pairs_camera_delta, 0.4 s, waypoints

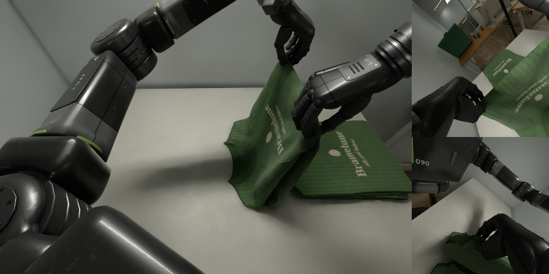R 202 -12 355, 3 62 78, -100 0 3, 3, tips 16 41 123, 22 60 125, 4 59 125, -13 55 122, -28 56 109. L 207 -198 500, 3 53 85, -100 -6 7, 3, tips 17 -42 122, 21 -61 125, 4 -59 125, -12 -55 121, -27 -56 109. Base. Head 31 49. Camera 560, -3 -62 -78

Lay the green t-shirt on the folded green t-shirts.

R: position x=+114 y=+69 z=+83 rotation rx=+0.0 ry=+0.1 rz=-0.1 grip=-3 thumb thumb_x=+2 thumb_y=+20 thumb_z=-9 index index_x=-1 index_y=-13 index_z=-5 middle middle_x=+1 middle_y=-6 middle_z=-2 ring ring_x=+0 ring_y=-1 ring_z=+0 little little_x=+0 little_y=+1 little_z=+0 | L: position x=+114 y=+70 z=+83 rotation rx=+1.8 ry=-0.2 rz=-0.4 grip=-3 thumb thumb_x=+1 thumb_y=-19 thumb_z=-8 index index_x=+0 index_y=+13 index_z=-5 middle middle_x=+0 middle_y=+6 middle_z=-3 ring ring_x=+0 ring_y=+0 ring_z=+0 little little_x=+0 little_y=+0 little_z=+0 | base forward=+0 left=+0 turn_left=+0.0
